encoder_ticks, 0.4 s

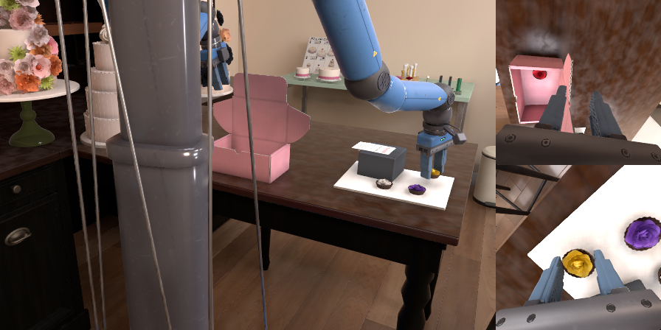R joints 39 26 56 0 -74 -84, 500 -550 848, 11 -9 -99, -71 69 -14, 46. L joints -7 23 98 10 -108 -95, 585 112 1050, 19 -20 -96, 94 -26 24, 36. Torso joints 793. Base. Camera -796 -325 1313, 91 23 -35, 25 -97 1
2486,2348,2686,2049,1204,1091,46,1964,2305,3162,2165,822,968,36,793,0,0,2048

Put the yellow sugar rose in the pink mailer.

2432,2235,2972,2042,1023,1145,44,1964,2306,3161,2165,823,968,36,793,0,0,2048
